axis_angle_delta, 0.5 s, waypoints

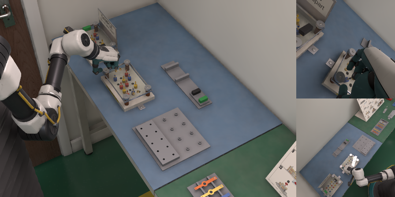R 467 -346 63, 1 0 -100, 67 -74 0, 19, tips 17 23 106, 17 71 107, 6 43 74, -10 41 64, -21 38 57. Base. Camera -648 -618 1145, 67 7 -74, 10 -99 -1

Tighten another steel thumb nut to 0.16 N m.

position: -7.6 -5.8 1.0; rotation: -0.01 0.00 1.00 34.9; gripper: 1.9; thumb: 0.0 -0.1 0.1; index: 0.0 0.0 0.0; middle: 0.0 0.0 0.0; ring: 0.0 -0.1 0.2; little: 0.0 0.0 0.1
base: 0.0 0.0 0.0
